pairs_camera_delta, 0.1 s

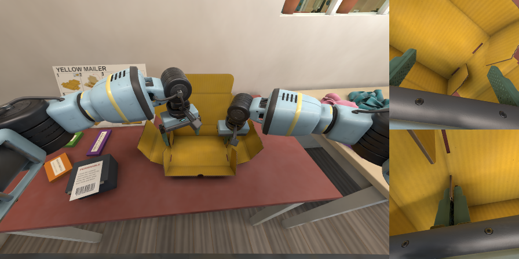R 145 50 583, -1 58 82, -100 2 -2, 3. L -47 27 487, 1 67 74, -91 31 -28, 110. Base. Head 0 46. Camera 492, 0 -69 -72

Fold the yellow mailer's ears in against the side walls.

R: position x=-1 y=+6 z=+4 rotation rx=-0.8 ry=-0.3 rz=-0.1 grip=+2 | L: position x=-19 y=+5 z=-16 rotation rx=+1.0 ry=-15.6 rz=-17.6 | base forward=+0 left=+0 turn_left=+0.0 | head pan=-0.1 tilt=+0.0
